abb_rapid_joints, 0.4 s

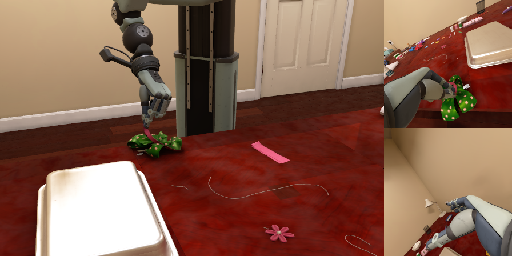R joints 143 30 10 142 -59 57 -4, 489 -81 429, 51 86 -7, 86 -51 8, 81, tips 13 -10 103, 18 89 104, 3 90 105, -11 90 102. L joints 102 -20 37 103 74 8 114, 432 91 56, 35 -9 -93, -25 -97 0, 0, tips 8 -35 105, 15 -42 105, 6 -38 53, -9 -36 47. Torso joints 753. Camera 1124 526 395, -83 -39 -40, -43 90 0
T_ROB_R: MoveAbsJ [143.3,29.8,9.9,142.2,-58.9,56.9,-4.4], vmax, fine, tool0;
T_ROB_R: g_MoveTo 80.6;
T_ROB_R: Set_thumb [12.5,-10.3,103.3];
T_ROB_R: Set_index [17.8,89.0,104.3];
T_ROB_R: Set_middle [3.3,89.6,105.3];
T_ROB_R: Set_ring [-10.6,89.9,102.2];
T_ROB_L: MoveAbsJ [102.0,-20.3,37.5,103.4,73.7,8.4,113.8], vmax, fine, tool0;
T_ROB_L: g_MoveTo 0.0;
T_ROB_L: Set_thumb [8.1,-34.6,105.3];
T_ROB_L: Set_index [14.9,-42.0,105.2];
T_ROB_L: Set_middle [5.6,-37.8,53.1];
T_ROB_L: Set_ring [-8.5,-35.9,47.2];
Set_torso [752.6];

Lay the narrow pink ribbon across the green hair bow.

T_ROB_R: MoveAbsJ [143.2,29.9,9.9,142.2,-59.0,56.9,-4.6], vmax, fine, tool0;
T_ROB_L: MoveAbsJ [99.2,-22.6,36.4,99.3,73.6,8.1,113.2], vmax, fine, tool0;
T_ROB_L: Set_thumb [14.9,-57.3,97.2];
T_ROB_L: Set_index [17.4,-23.3,96.5];
T_ROB_L: Set_ring [-8.5,-35.2,47.4];
